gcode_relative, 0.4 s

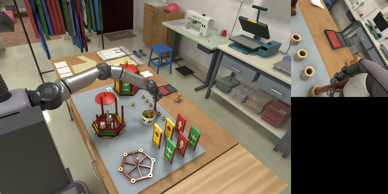R 80 -769 102, -3 3 -100, 33 -94 -4, 6, tips 13 27 105, 20 45 105, 5 46 105, -8 34 53. Base. Camera -695 -153 931, 64 -44 -63, -53 -85 5

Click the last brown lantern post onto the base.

G91 G1 X0.0 Y0.2 Z33.7 A-0.1 B-0.1 C0.5 S0.0
M100 (ring) 0.0 0.1 -2.5
